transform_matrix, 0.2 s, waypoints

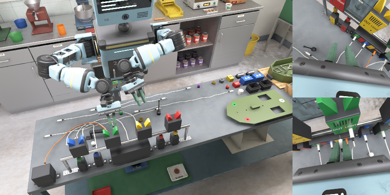R 629 -191 169, 61 0 -79, 0 -100 0, 10. L 536 -19 202, 57 25 -78, 42 -91 1, 24. Base. Camera 1267 -195 952, -70 19 -69, 29 96 -3
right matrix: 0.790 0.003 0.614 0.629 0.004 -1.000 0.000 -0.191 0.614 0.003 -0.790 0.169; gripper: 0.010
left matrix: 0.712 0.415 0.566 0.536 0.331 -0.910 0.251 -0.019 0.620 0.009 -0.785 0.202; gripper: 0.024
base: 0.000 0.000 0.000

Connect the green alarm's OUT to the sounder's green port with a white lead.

right matrix: 0.790 0.002 0.613 0.636 0.003 -1.000 0.000 -0.191 0.613 0.003 -0.790 0.168; gripper: 0.000
left matrix: 0.712 0.415 0.567 0.536 0.331 -0.910 0.251 -0.019 0.620 0.009 -0.785 0.202
